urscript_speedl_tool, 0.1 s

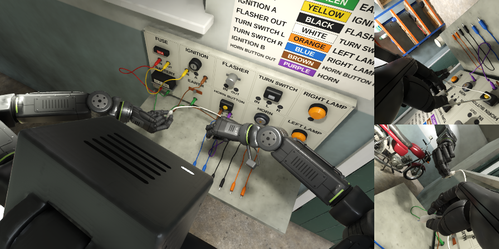R 76 679 392, -33 88 34, -85 -43 30, 4, tips 13 30 105, 20 47 105, 5 46 105, -9 36 47, -18 35 43. L -64 624 431, 80 24 55, -50 -24 83, 7, tips 13 -27 105, 20 -46 106, 5 -47 105, -9 -36 47, -18 -35 43. Base. Camera 868, -1 84 54, 100 1 0

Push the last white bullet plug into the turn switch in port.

speedl(in_tool([-0.053, 0.001, -0.008, 0.59, -0.63, -0.75]), a=5) # right
rq_move(255) # right
set_thumb([0.000, 0.000, 0.000]) # right
set_index([0.000, 0.000, 0.000]) # right
set_middle([0.000, 0.000, 0.000]) # right
set_ring([0.000, 0.000, 0.000]) # right
set_little([0.000, 0.000, 0.000]) # right
speedl(in_tool([0.000, 0.000, 0.000, 0.00, 0.00, 0.00]), a=5) # left
rq_move(255) # left
set_thumb([0.000, 0.000, 0.000]) # left
set_index([0.000, 0.000, 0.000]) # left
set_middle([0.000, 0.000, 0.000]) # left
set_ring([0.000, 0.000, 0.000]) # left
set_little([0.000, 0.000, 0.000]) # left
set_base([0.000, 0.000, 0.00])
